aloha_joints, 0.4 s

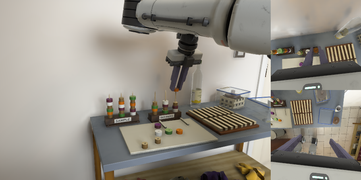R joints 126 31 -99 96 -59 97 -116, 420 -128 300, 0 0 -100, 0 -100 0, 128. L joints 100 34 -101 84 80 -75 63, 618 199 137, 37 6 -93, 18 -98 1, 22. Torso joints 287. Base. Camera -153 477 343, 96 -13 -26, -14 -99 -1
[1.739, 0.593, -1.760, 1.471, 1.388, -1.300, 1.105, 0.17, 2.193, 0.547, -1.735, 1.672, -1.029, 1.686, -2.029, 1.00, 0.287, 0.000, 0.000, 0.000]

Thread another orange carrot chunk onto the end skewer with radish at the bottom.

[1.641, 0.577, -1.789, 1.436, 1.357, -1.249, 1.103, 0.09, 2.191, 0.542, -1.736, 1.662, -1.029, 1.689, -2.033, 1.00, 0.285, 0.000, 0.000, 0.000]
